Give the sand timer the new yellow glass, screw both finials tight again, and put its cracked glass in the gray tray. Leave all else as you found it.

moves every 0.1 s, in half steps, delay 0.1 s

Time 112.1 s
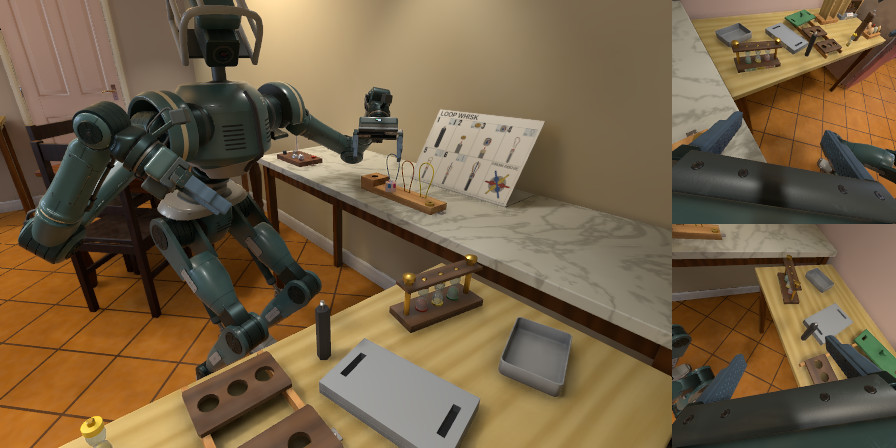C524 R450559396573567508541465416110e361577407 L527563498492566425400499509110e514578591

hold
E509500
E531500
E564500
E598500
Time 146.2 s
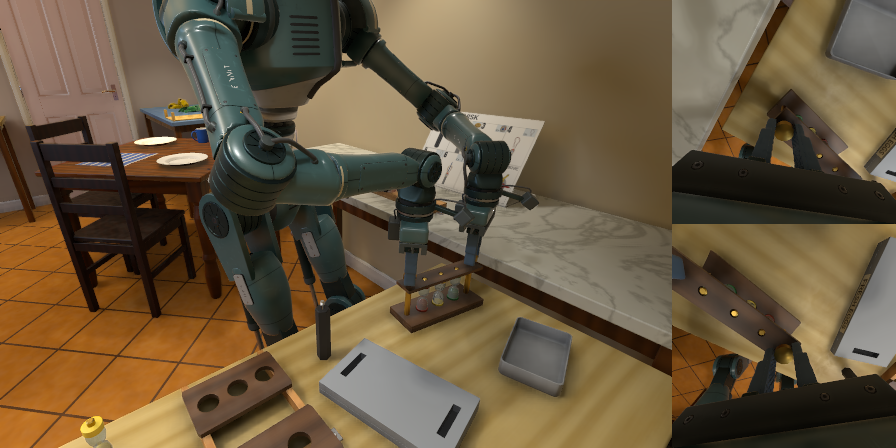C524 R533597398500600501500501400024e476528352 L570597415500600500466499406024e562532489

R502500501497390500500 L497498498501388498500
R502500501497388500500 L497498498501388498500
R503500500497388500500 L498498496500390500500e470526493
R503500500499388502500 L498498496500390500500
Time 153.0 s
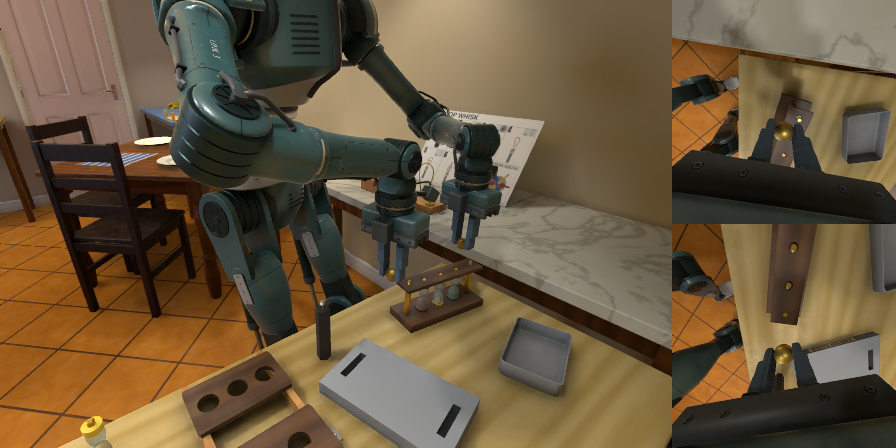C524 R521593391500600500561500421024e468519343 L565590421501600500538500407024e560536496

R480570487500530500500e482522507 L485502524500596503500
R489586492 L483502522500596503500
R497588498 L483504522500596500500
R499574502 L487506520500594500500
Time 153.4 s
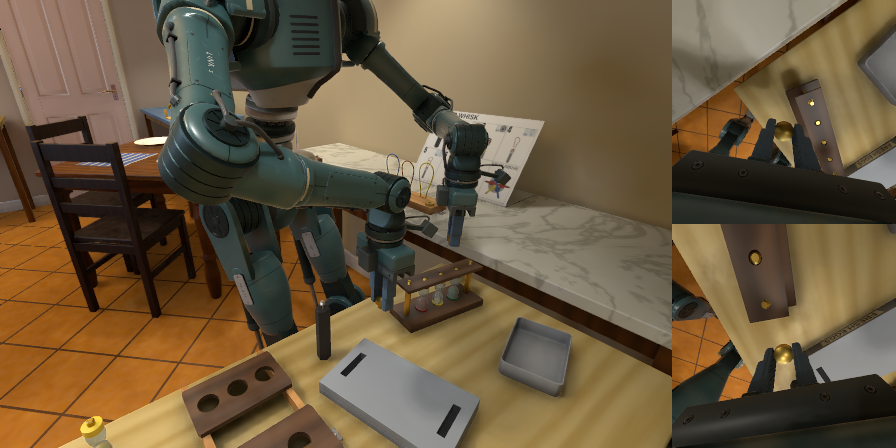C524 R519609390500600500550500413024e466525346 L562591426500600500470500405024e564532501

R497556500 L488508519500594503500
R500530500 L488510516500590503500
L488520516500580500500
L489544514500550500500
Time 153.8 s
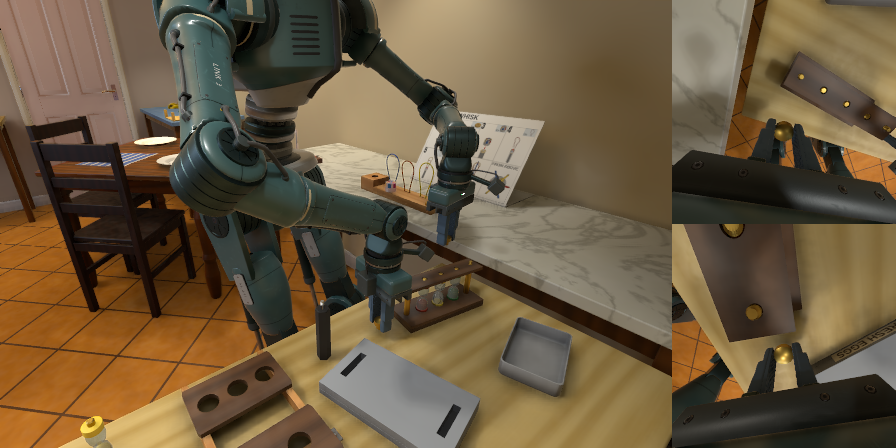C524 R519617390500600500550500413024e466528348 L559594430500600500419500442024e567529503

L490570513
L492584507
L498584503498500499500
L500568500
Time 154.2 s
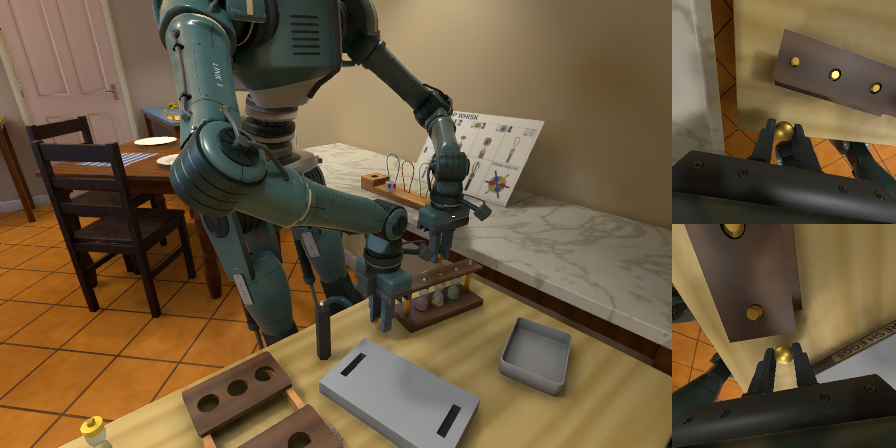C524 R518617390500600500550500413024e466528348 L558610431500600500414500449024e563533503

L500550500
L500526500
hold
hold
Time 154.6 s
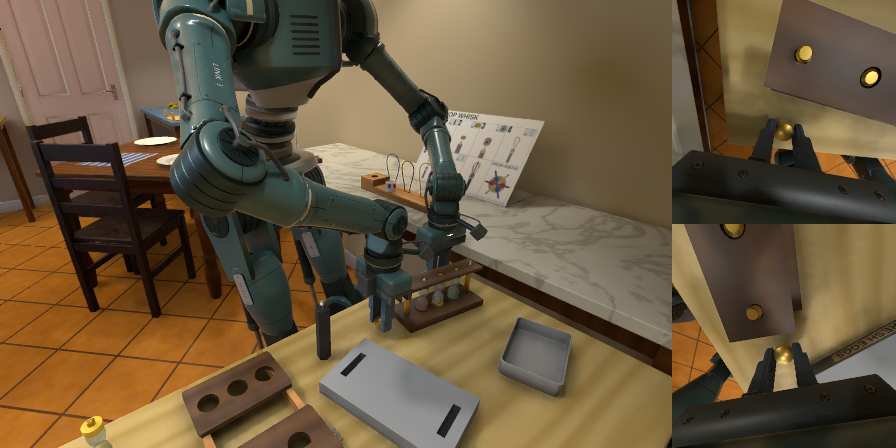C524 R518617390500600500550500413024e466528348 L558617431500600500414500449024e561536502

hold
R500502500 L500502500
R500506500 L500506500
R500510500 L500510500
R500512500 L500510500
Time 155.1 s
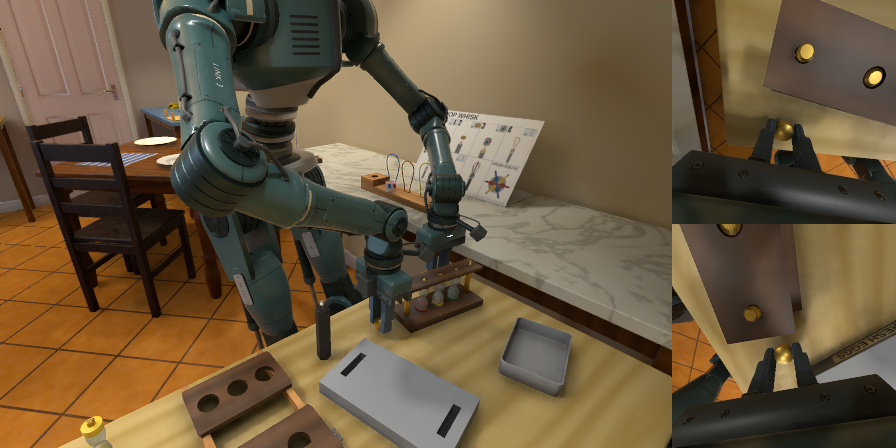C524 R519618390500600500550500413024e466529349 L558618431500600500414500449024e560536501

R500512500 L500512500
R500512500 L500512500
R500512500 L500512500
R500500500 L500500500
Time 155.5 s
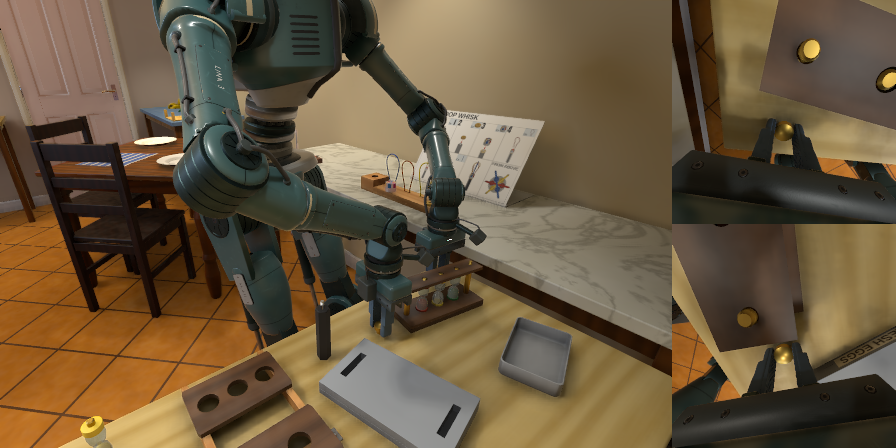C524 R519620390500600500550500413024e467529349 L558619431500600500414500449024e560537501

hold
hold
hold
hold
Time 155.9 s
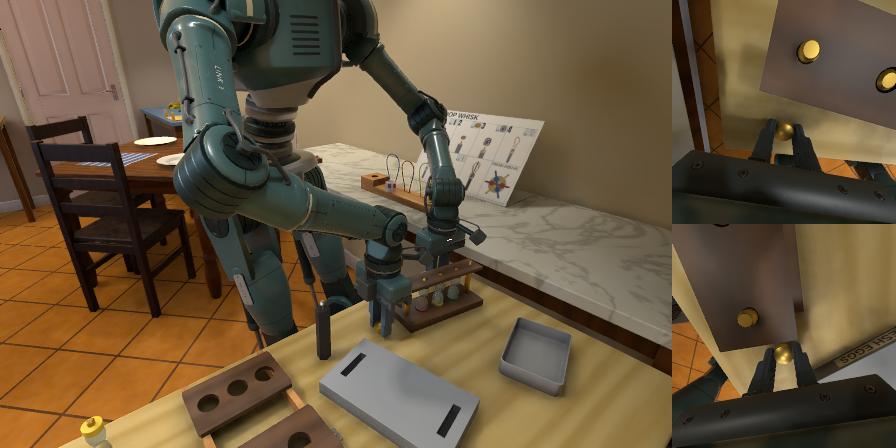C524 R519620390500600500550500413024e466529349 L558619431500600500414500449024e560537501

hold
R500500500500500500522 L500500500500500500522
hold
hold
hold
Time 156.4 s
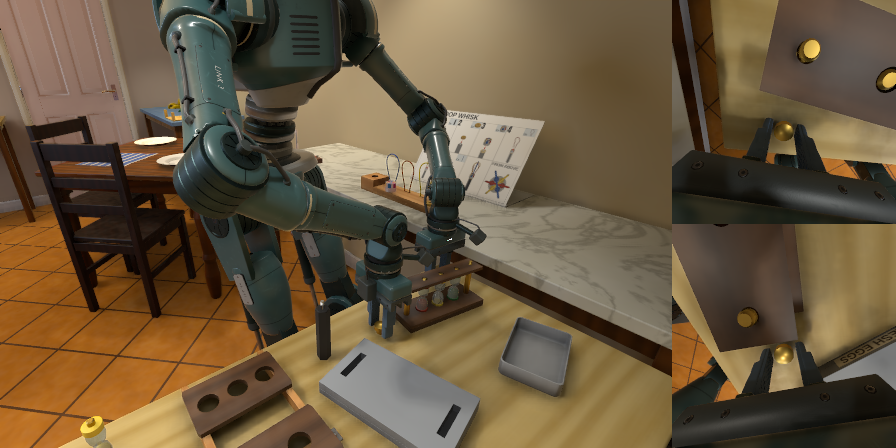C524 R519620390500600500550500413042e466529349 L558619431500600500414500449040e560537501

hold
hold
R500496500 L500496500
R500480500 L500476500
R500458500 L500450500
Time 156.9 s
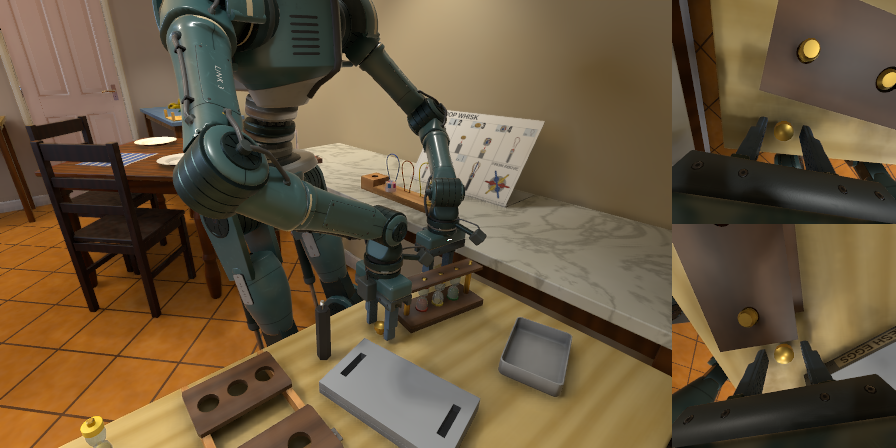C524 R519619390500600500550500413046e466529349 L558619431500600500414500449046e560536502

R500434500 L501420498
R497418500500504497500 L500402497500504500520
R497418498502520484500 L498400489499518504500
R494430498506536469500 L495412476496534509500
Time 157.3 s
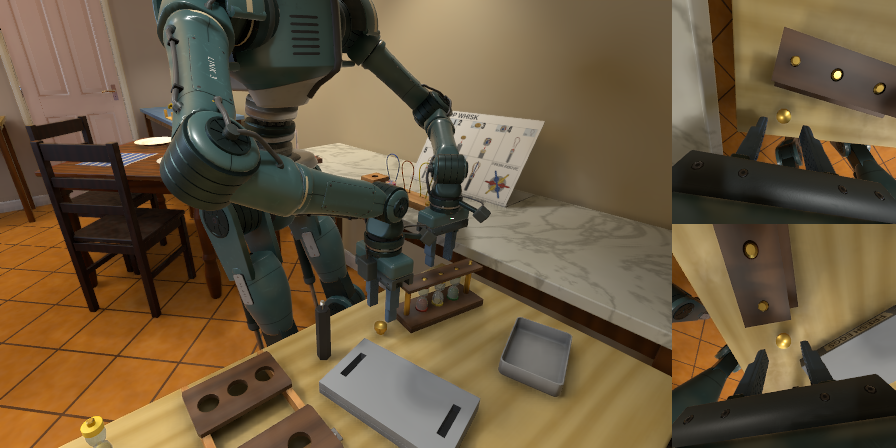C524 R518604390502600500548499412046e462523343 L558601431500600499413500451053e566530504

R492446497510546463500 L490432463488560516500
R494456498513546460500 L485450456483582520500
R497468498511536468500 L486468452478590519500
R496480499508524479500 L485482449472592517500
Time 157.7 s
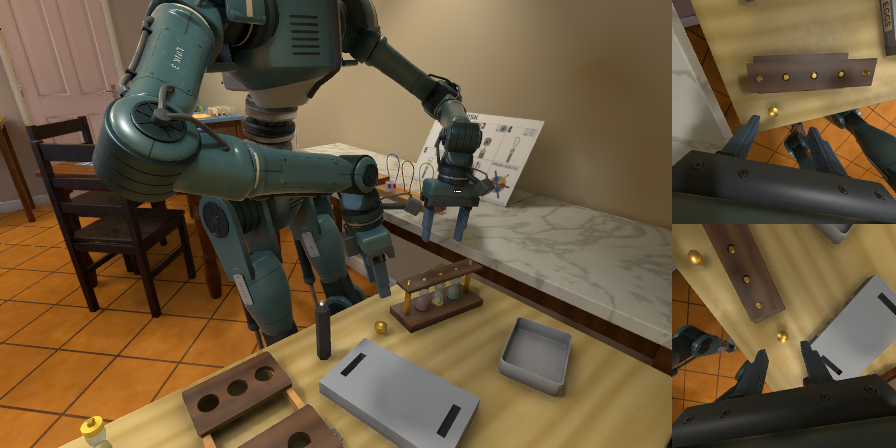C524 R517593389528596502517497402046e446520340 L556588423487599493401487497066e570524500

R497490500506514489500 L484498448468590516500
R500496500504506495500 L484510448465590514500
L485522449460586510500
L488530453458578509500
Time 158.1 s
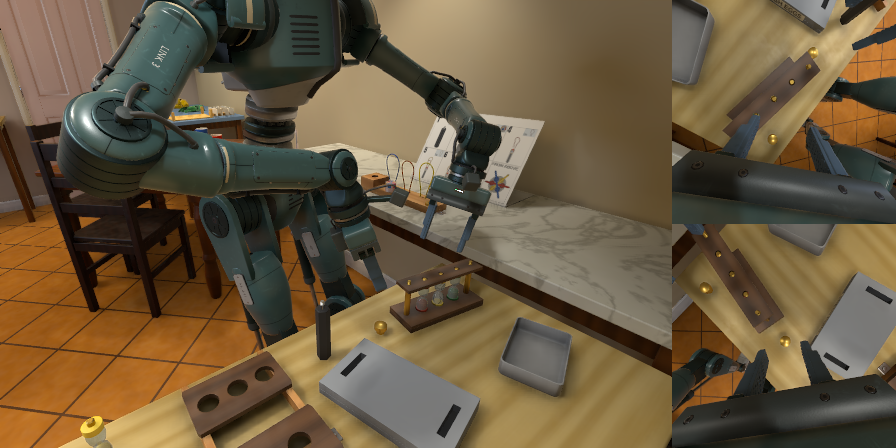C524 R517591389536593503508500400046e443520340 L553588412469594484422485561066e569524494

L489526464466560505500
L492518477476542502500
L497510488487524500500
L499504494494510501500
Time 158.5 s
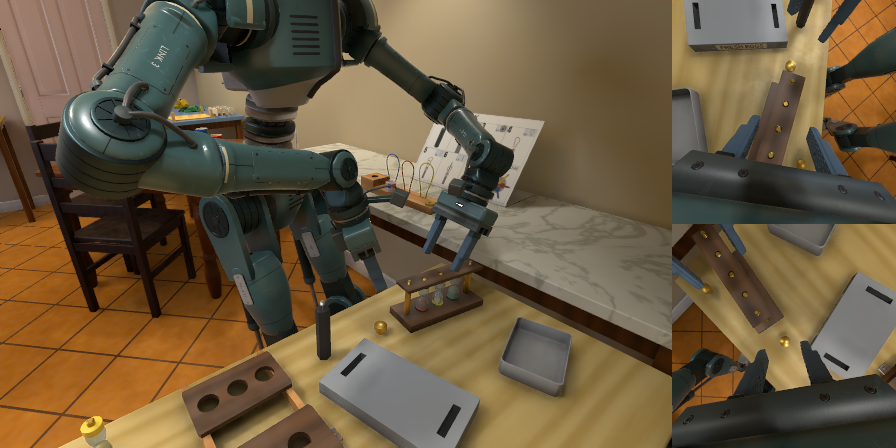C524 R517591389535593503508500400046e443520340 L551593405459589479452499588066e566527490

hold
hold
hold
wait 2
L500514500
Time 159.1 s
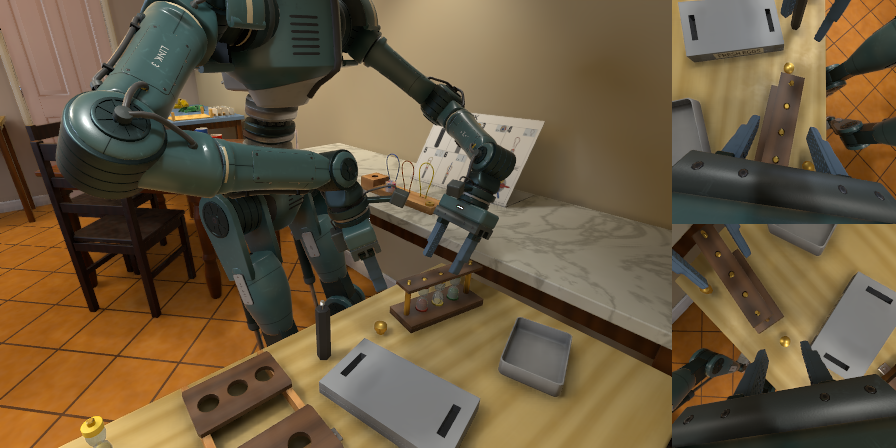C524 R517591389535593503508500400046e443520340 L551593405458588478454500589066e566527489

L500526500
L500534500
L502534501
L500532500
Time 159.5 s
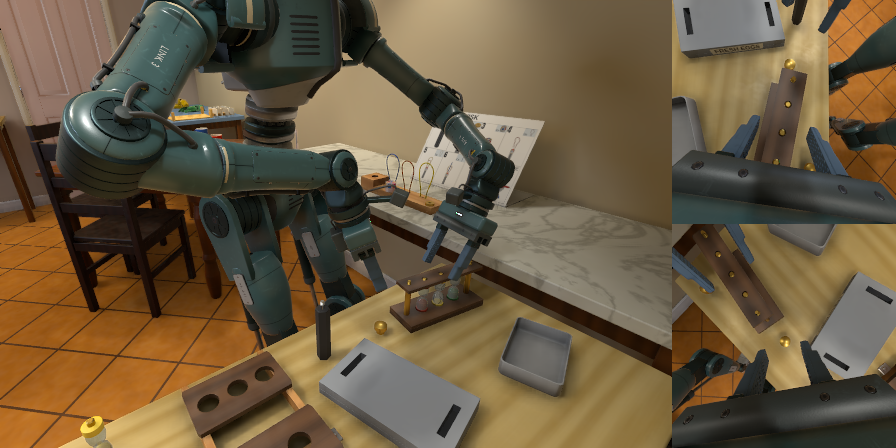C524 R517591389535593503508500400046e443520340 L551598405458588478454500589066e564529488

L500526500
L500516500
hold
L500500500
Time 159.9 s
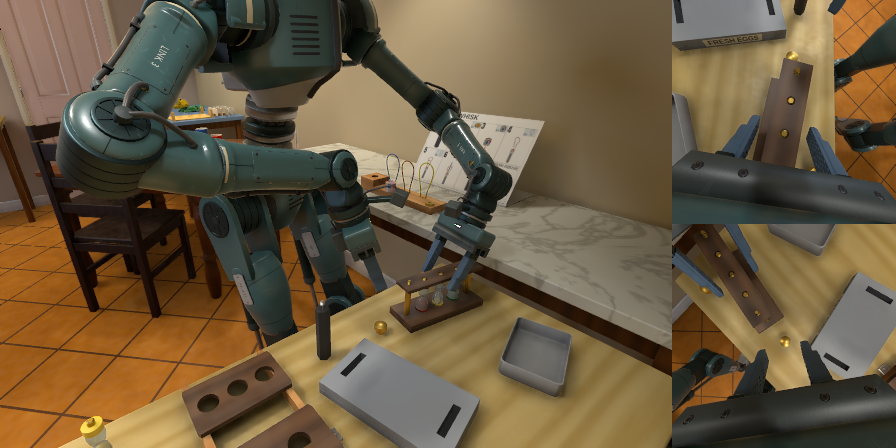C524 R517591389535593503508500400046e443520340 L551603405458588478454500589066e562531487

L500500500500500500460
L500500500500498500460
L500500500500500500460
L500498500500500500460
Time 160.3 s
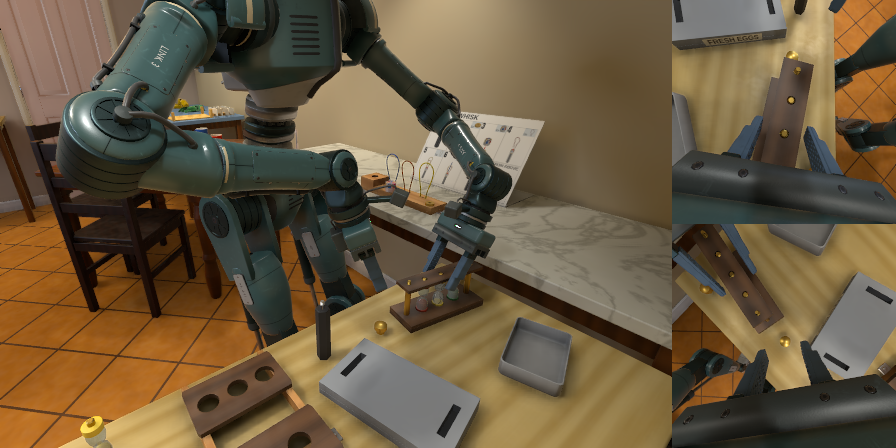C524 R517591389535593503508500400046e443520340 L551603405458588478453500588049e562531487

L500498500500500500460
L500500500500500500490
L500500500500500500490
L500500500500500500490
hold
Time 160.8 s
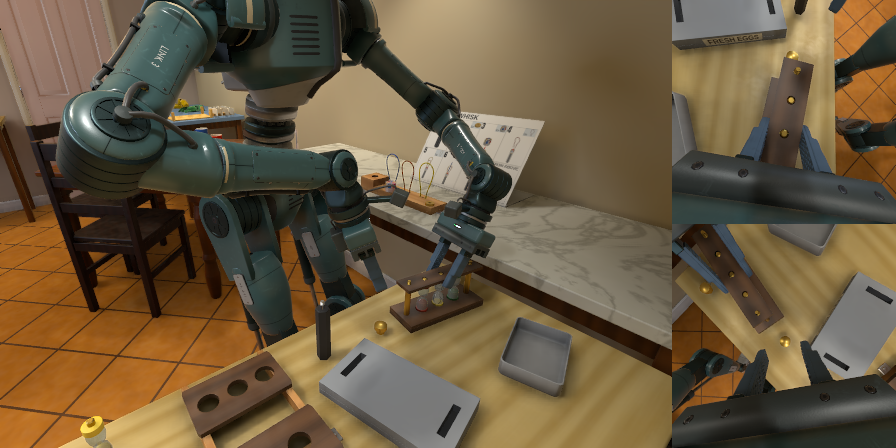C524 R517591389535593503508500400046e443520340 L551603405458588478453500589040e562531487

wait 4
L500490500
L500478500
L501470498
R502500501500500500496 L502468501500498500500
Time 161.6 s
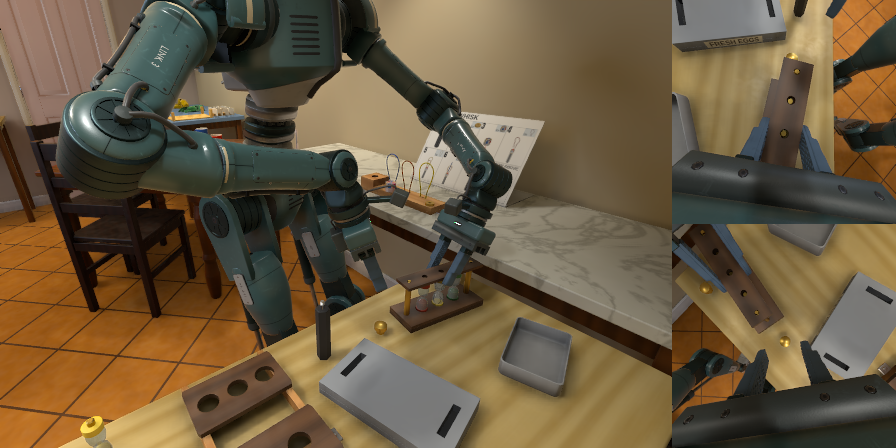C524 R517591389535593503508500400046e443520340 L551600405458588478453500588040e564529488

R517502510 L512462507501490498500
R537504520 L529458512502478497500
R562504531e564528518 L554470521505454496500
R578506539e582532527 L576488532506432495500
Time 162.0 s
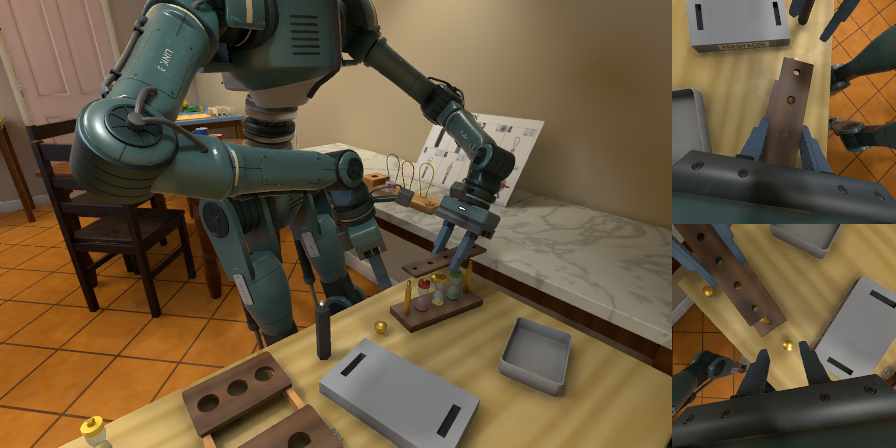C524 R522592392535593503508500400042e451523342 L555592407463589475443500582040e568526495

R588508546e588534536 L587498537504420495500
R588508549e588532543 L588498539500420497500
R586506545e582524544 L584498535496424499500
R579506541 L578496533493432502500
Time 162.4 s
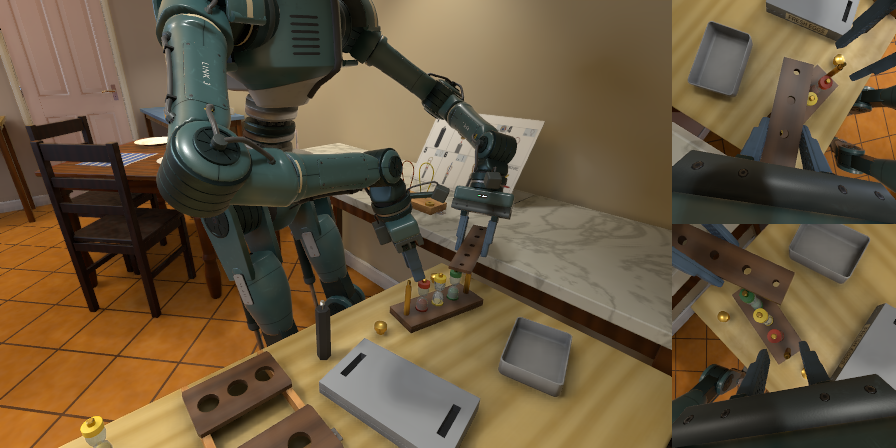C524 R540593401535594503508500400042e469530350 L573591415484590461408500539040e570525510

R562504531 L558498526493448502500
R540504520 L540498517494464501500
R520502510 L520500507497480500500
R509500504 L509500502
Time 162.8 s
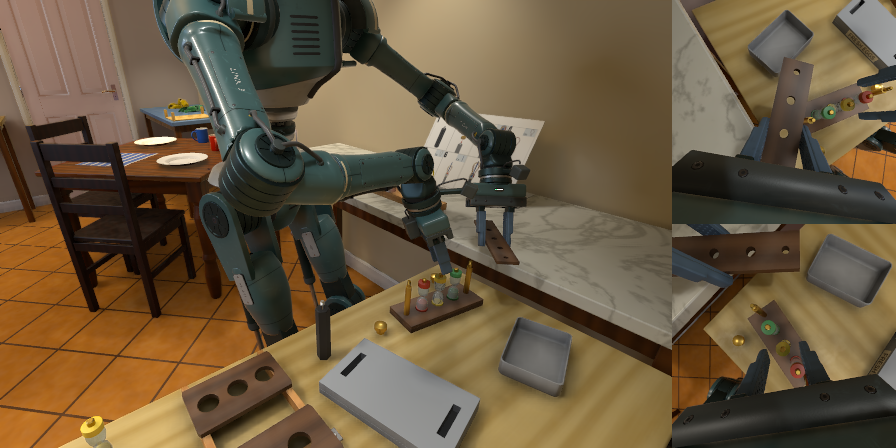C524 R552595407535594503508500400042e478532356 L584590419497588453400500506040e569525516

L502500501500498500500
hold
hold
hold
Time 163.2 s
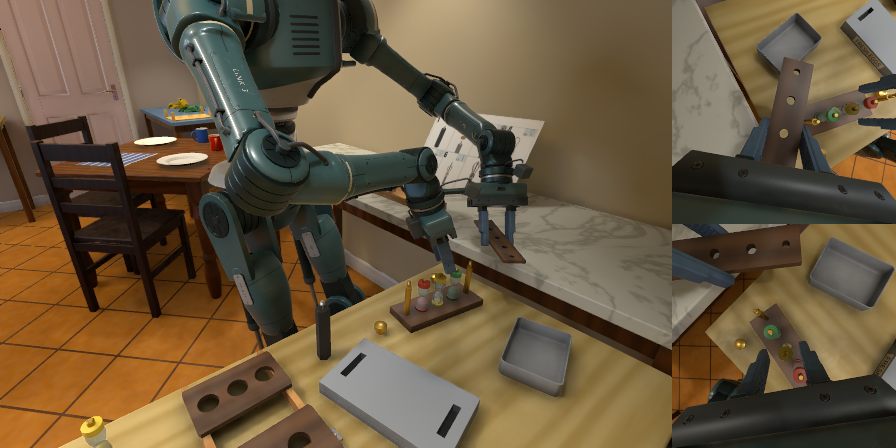C524 R552594407535593503508500400042e478532356 L585590420498588453400500504040e569525517

hold
R499518502
R498534503500500500494
R496542502
R497540500
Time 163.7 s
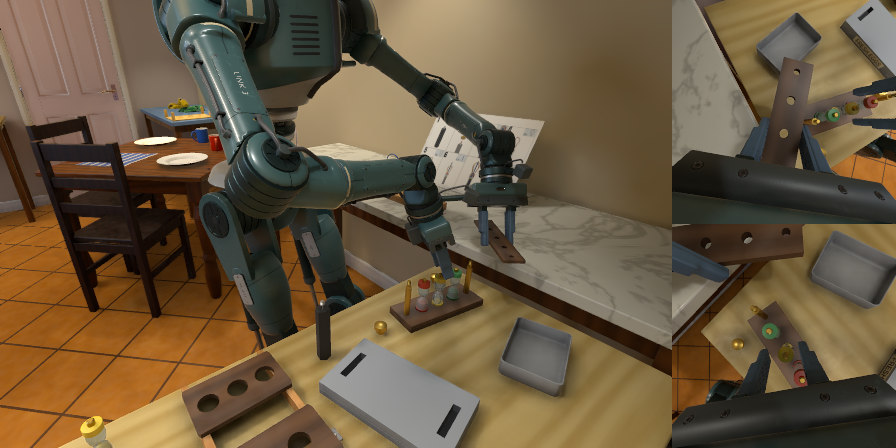C524 R552600408535593503508500400036e477534358 L585590420498588453400500504040e569525517

R497536500
R499530502
R500518500
R500506500
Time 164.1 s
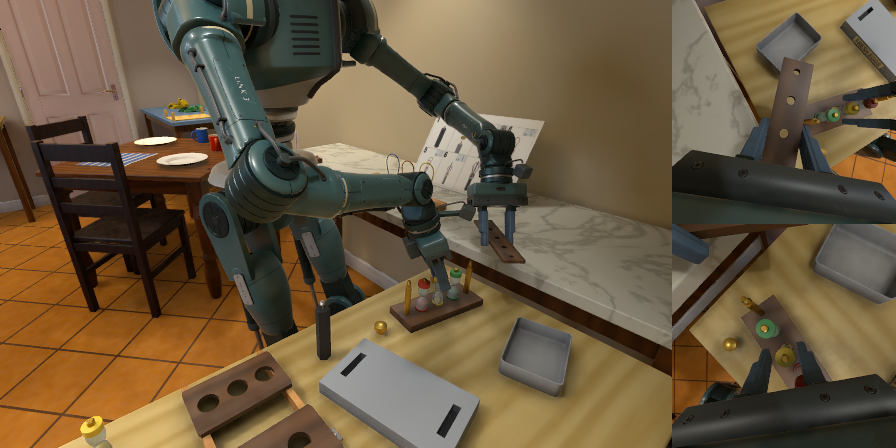C524 R552606408535593503508500400036e477536360 L585590420498588453400500504040e569525517

hold
R500500500500500500482
hold
hold
hold
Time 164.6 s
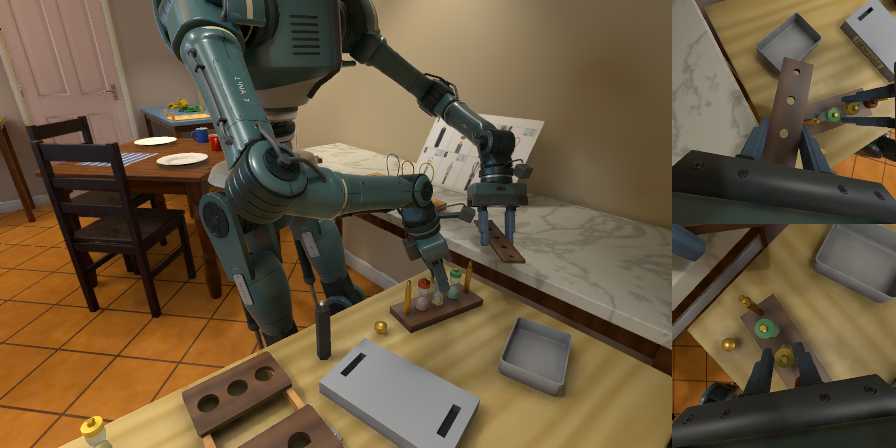C524 R552606408535593503508500400023e477536360 L585590420498588453400500504040e569525517

hold
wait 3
R500488500
R500474500
R500456500
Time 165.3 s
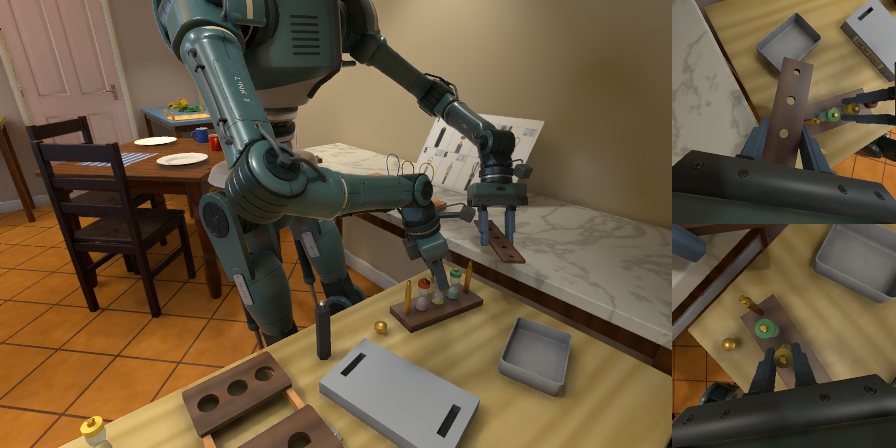C524 R552605408536593503508500400022e477535359 L585590420498588453400500504040e569525517

R500440500
R501420498
R505406494e515464474
R520422473e515460474
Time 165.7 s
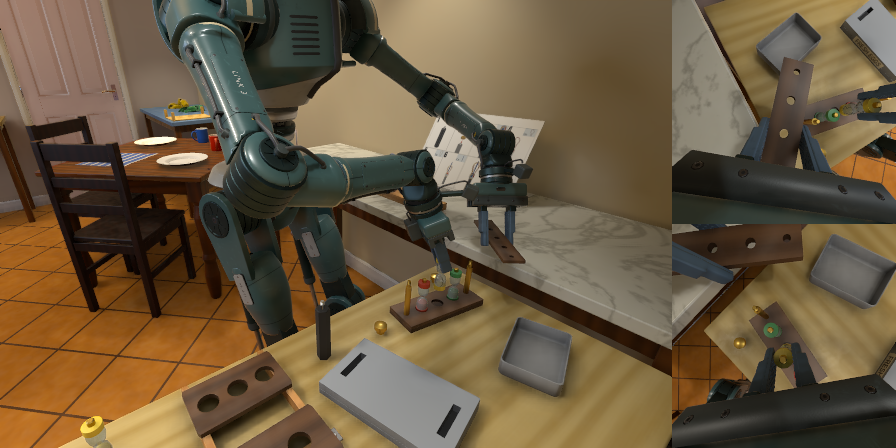C524 R552590408536593503509500400022e478530355 L585590420498588453400500504040e569525517

R541450446e512462477
R556482425
R561504415
R563514412
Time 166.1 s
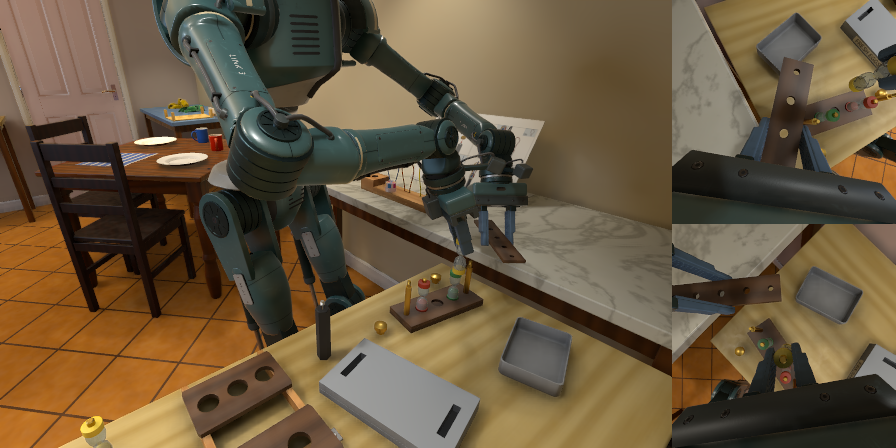C524 R561582396535594503509500400022e481523351 L585590420498588453400500504040e569525517

R563514412 L500500500
R563516412
R559522417
R546538435
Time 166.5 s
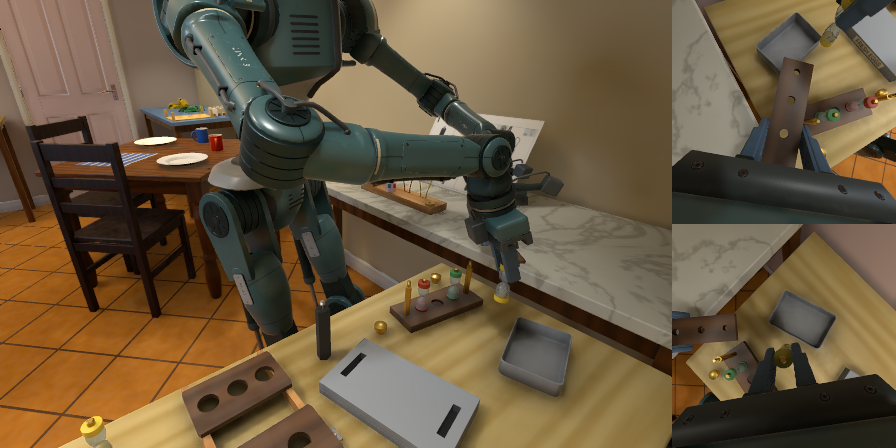C524 R574585377535593503509500400022e486521353 L585590420498588453400500504040e569525517

R532554457
R516568479
R503572492
R498566499
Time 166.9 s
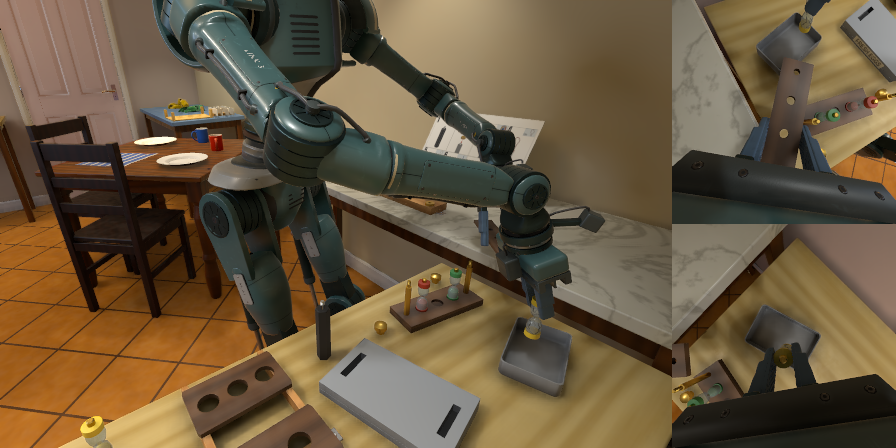C524 R581597369536593503508500400022e490524359 L585590420498588453400500504040e569525517

R499550502
R499528502
hold
hold
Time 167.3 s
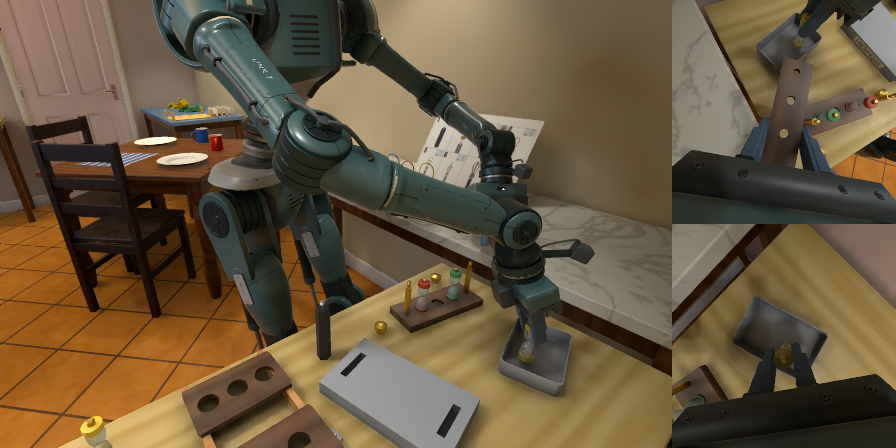C524 R581606369536593503508499400022e491527362 L585590420498588453400500504040e569525517

hold
R500502500
R500508500
R499512502
R499512502
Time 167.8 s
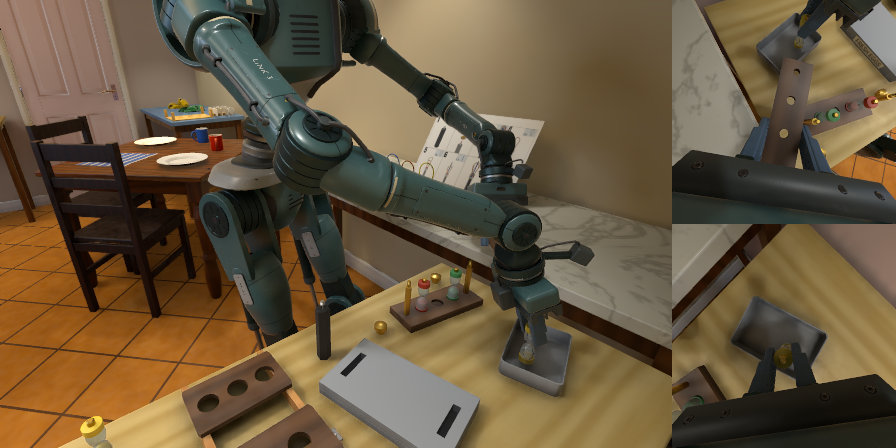C524 R581607369536593503508500400022e492527363 L585590420498588453400500504040e569525517

R500512500
R500512500
R500500500
hold
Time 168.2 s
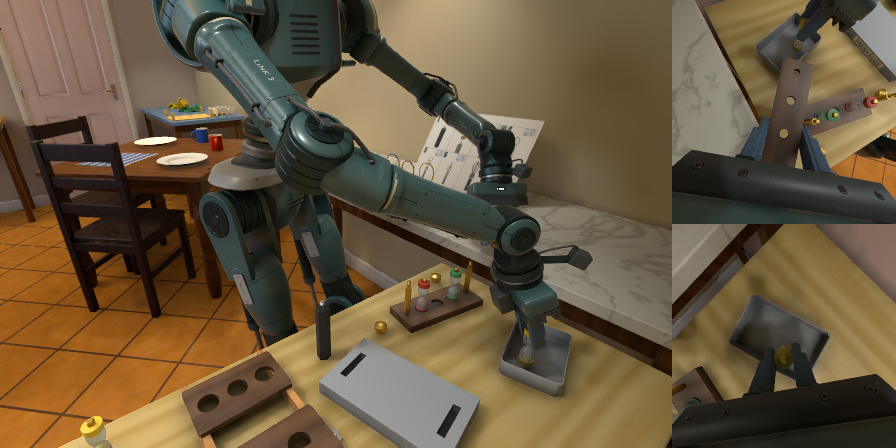C524 R581608369536593503508500400022e492528363 L585590420498588453400500504040e569525517

hold
hold
hold
hold
R500500500500500500522
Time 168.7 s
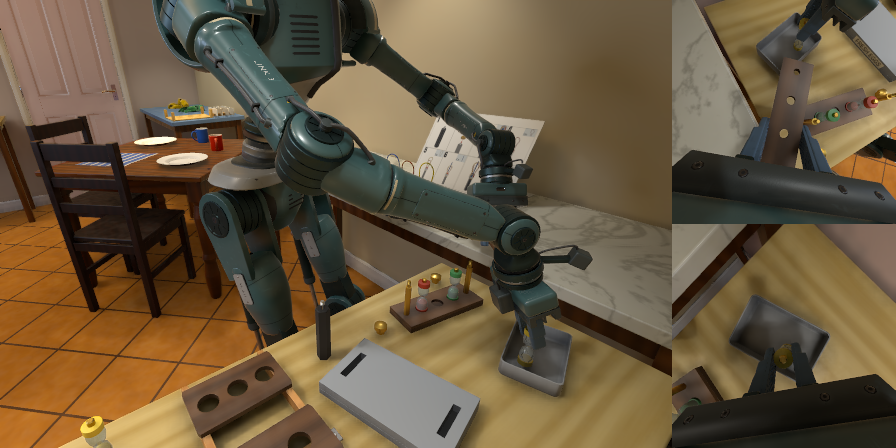C524 R581608369536593503508500400022e492528363 L585590420498588453400500504040e569525517

hold
hold
hold
R500492500
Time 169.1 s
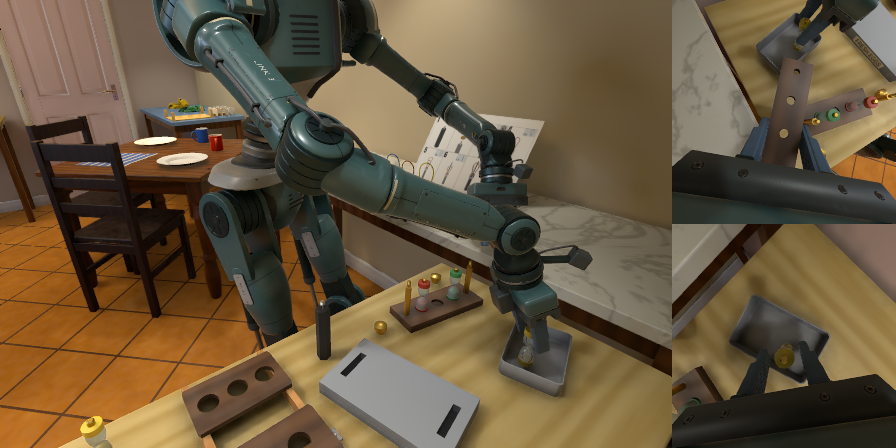C524 R581608369536593503508500400044e492528363 L585590420498588453400500504040e569525517

R500472500
R497448498500500500506
R482430494
R460430487502502501500
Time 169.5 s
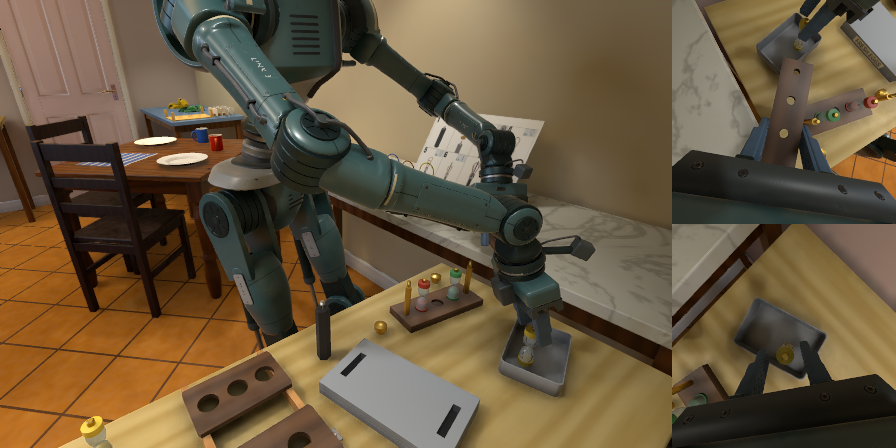C524 R580601369536593503508500400050e488524357 L585590420498588453400500504040e569525517

R427458481502504501500
R402488474502504501500
R389504472500504503500
R392504471500504503500
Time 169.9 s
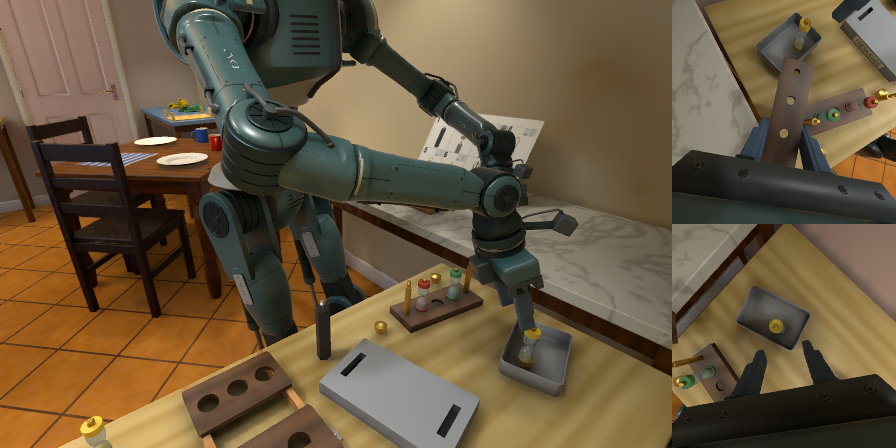C524 R563593364536593502506500400050e471522345 L585590420498588453400500504040e569525517

R390504473502504501500
R392504471502504501500
R390504470502504501500
R392504471502504501500
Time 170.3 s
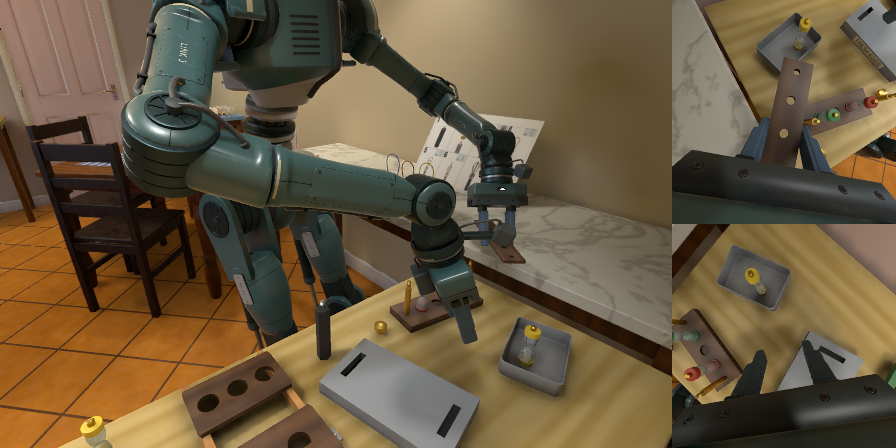C524 R540593358535594502503501400050e450517339 L585590420498588453400500504040e569525517

R390504473502504501500
R390502473500504503500
R390502470500504503500
R392502471502510504500
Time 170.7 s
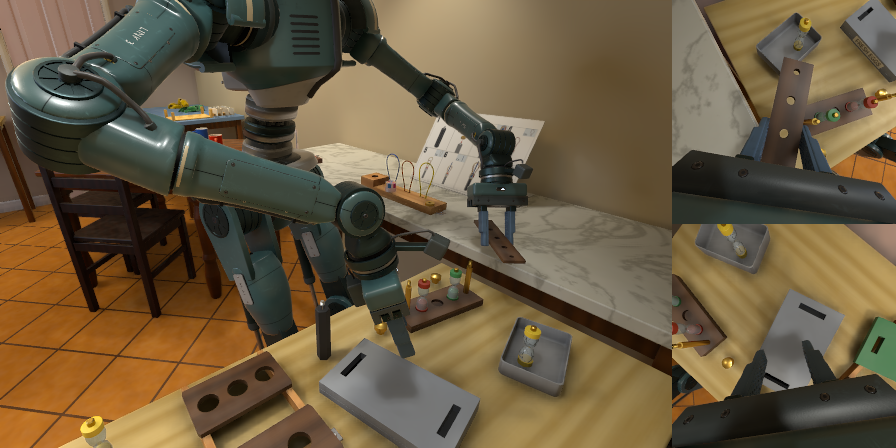C524 R517594353534594501500501400050e431508336 L585590420498588453400500504040e569525517

R390504470507526508500
R387504471509546512500
R386504469509566514500
R386502469508580516500
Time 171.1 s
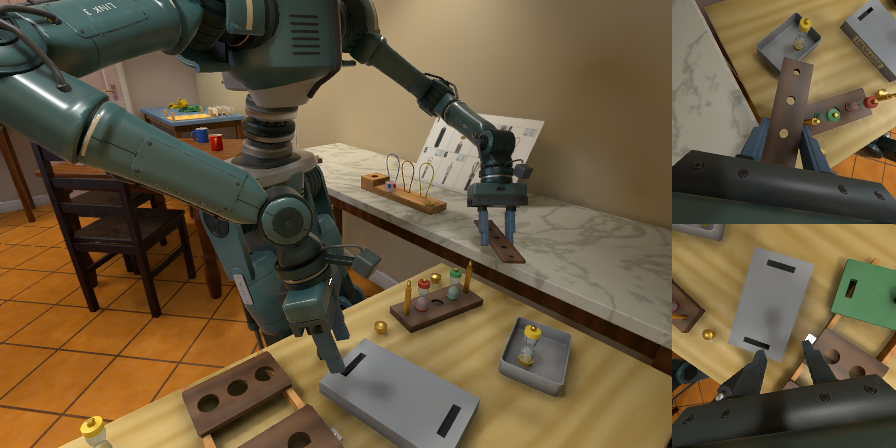C524 R494594346528596498475505403050e417496337 L585590420498588453400500504040e569525517

R387502468507588518500
R387502468504590515500
R386502469499590512500
R386502469496590509500
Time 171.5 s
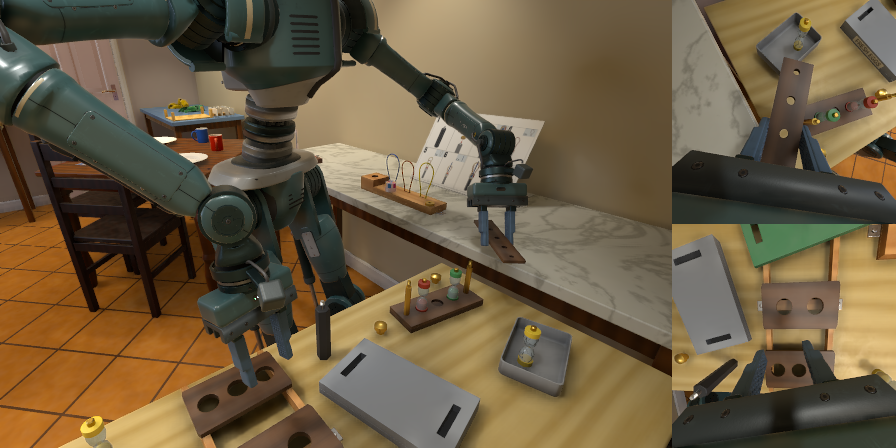C524 R470595340512599489422502437050e410486339 L585590420498588453400500504040e569525517

R384502468494590508500
R384502468490590507500
R384500468485590506500
R388500469480588503500e484478511
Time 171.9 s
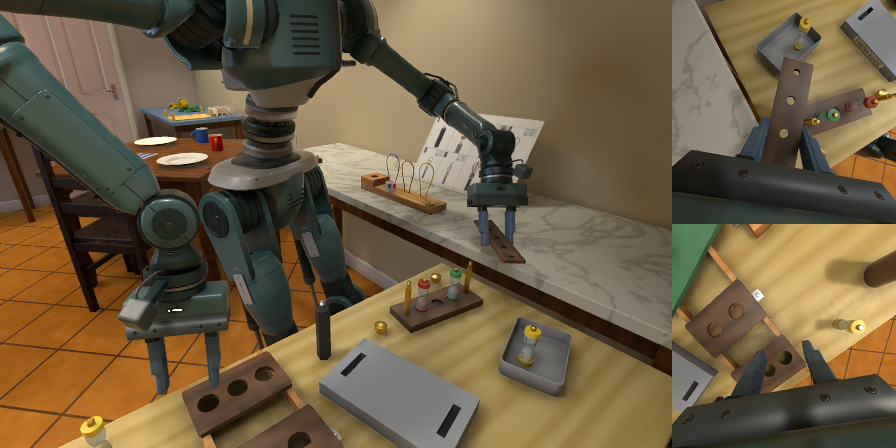C524 R445595333495598480400495498050e407477341 L585590420498588453400500504040e569525517

R392500471480582500500
R405498474480572500500
R429498482483554500500
R456500489488534499500
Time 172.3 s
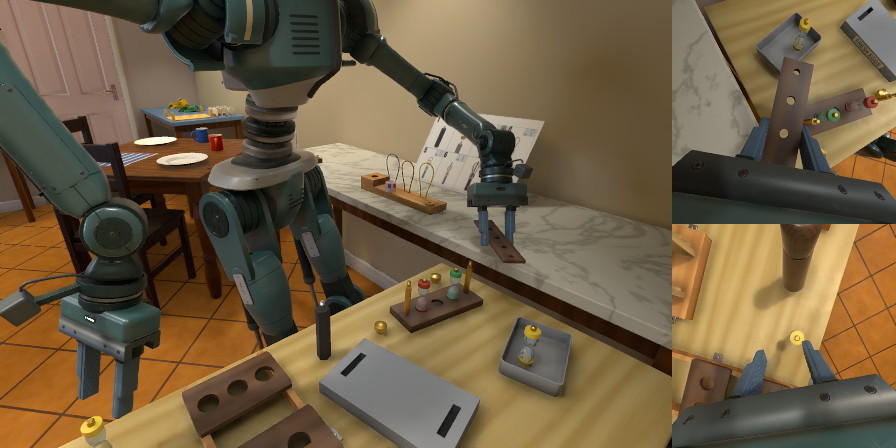C524 R424595327481595474415497552050e405474343 L585590420498588453400500504040e569525517

R479500494494518501500
R491500498497508500500
hold
hold
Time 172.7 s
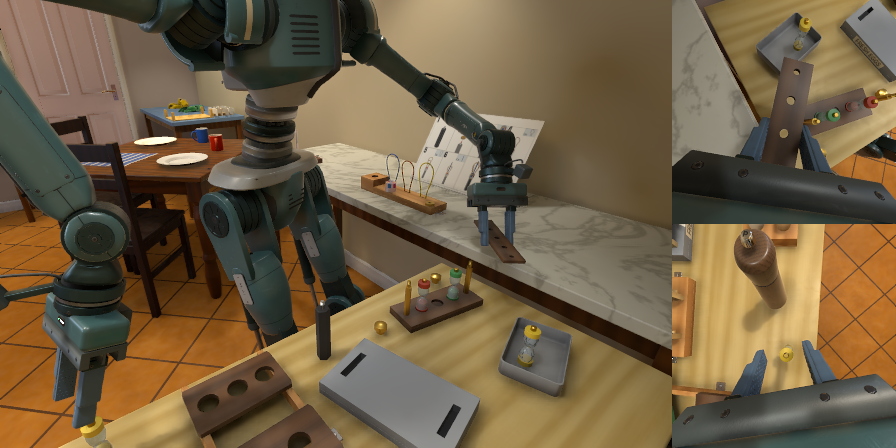C524 R419595326478593472422500562050e405474343 L585590420498588453400500504040e569525517

hold
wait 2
R503520502
R508540503500500500485
R508548503
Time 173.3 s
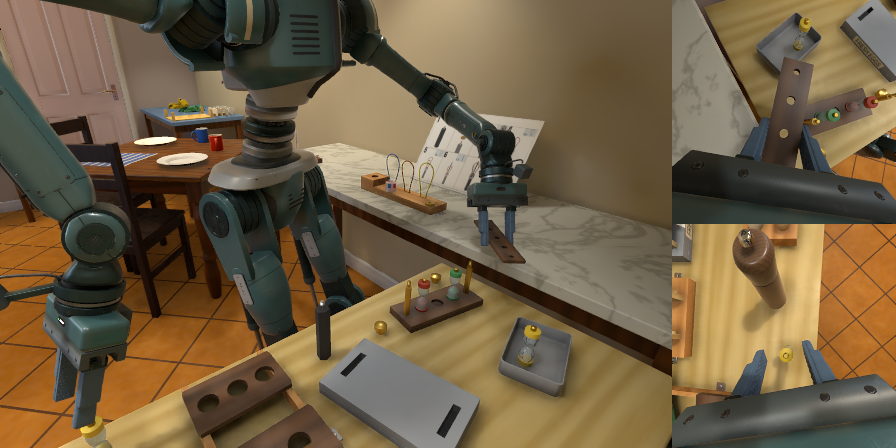C524 R420598327478593472422500562050e406478342 L585590420498588453400500504040e569525517

R505546504
R500542503
R500536500
R501520498
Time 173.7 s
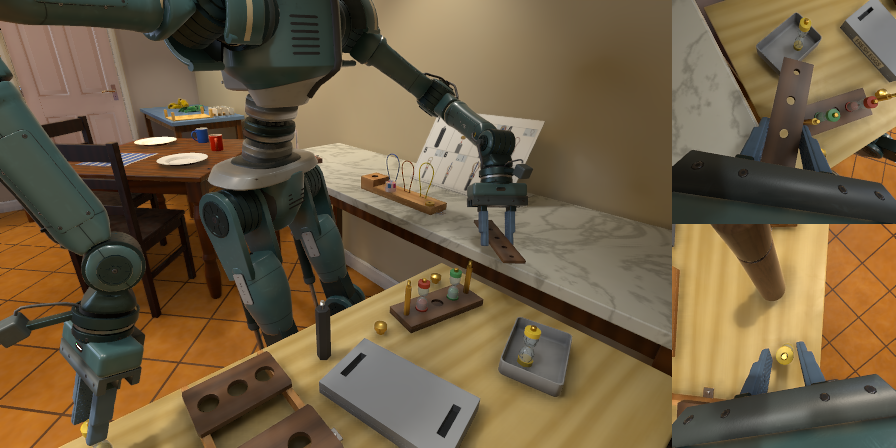C524 R421607327478593472422500562035e409486340 L585590420498588453400500504040e569525517

hold
hold
R502500501500500500482
R500500500
hold
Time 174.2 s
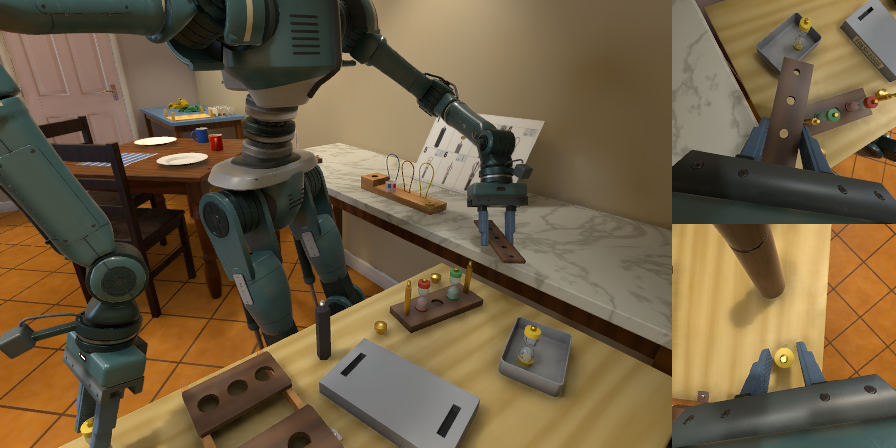C524 R421609327478593472422500562031e409487340 L585590420498588453400500504040e569525517

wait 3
R500500500500500500494
hold
hold
R500486500
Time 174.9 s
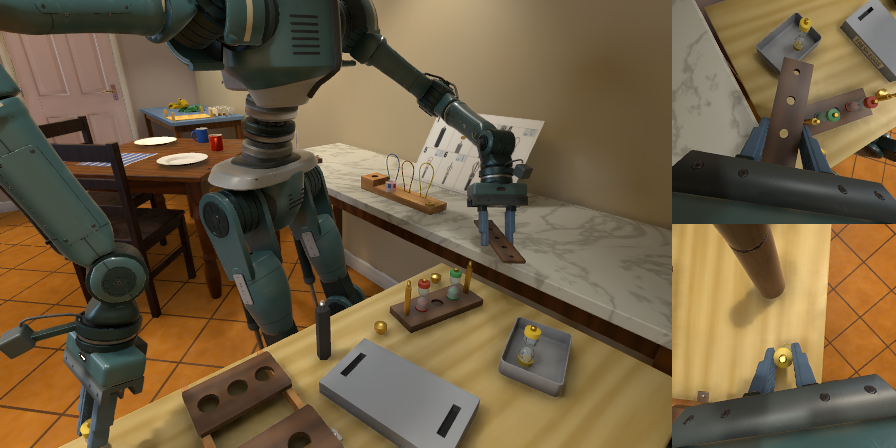C524 R421609327478593472422500562022e409486340 L585590420498588453400500504040e569525517

R500470500
R500446500
R508430503502498501500
R537430510507484500500
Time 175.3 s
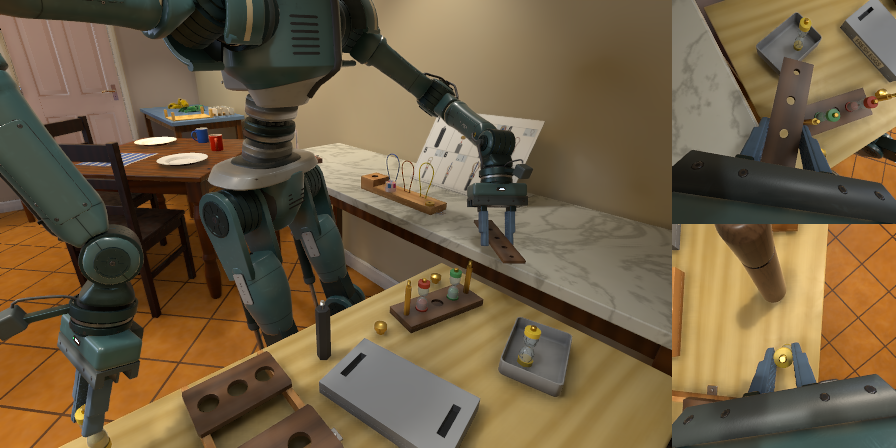C524 R421598327477593472421499562022e406477342 L585590420498588453400500504040e569525517

R574442518510470500500
R598464526513460500500
R610484530514454501500
R616494532514452501500
